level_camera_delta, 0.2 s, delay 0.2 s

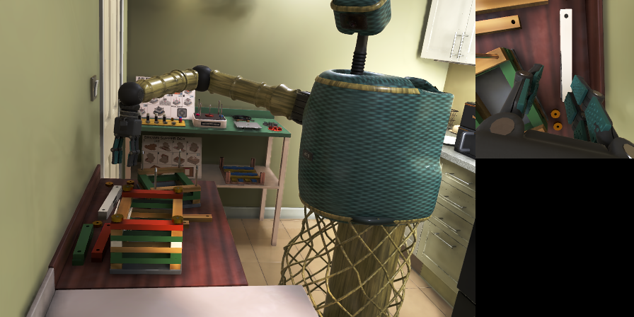R -360 464 1419, -4 98 -17, -96 0 26, 46. Base. Camera 626, 2 29 96, 100 -9 0

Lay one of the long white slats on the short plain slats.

R473520449500471501500
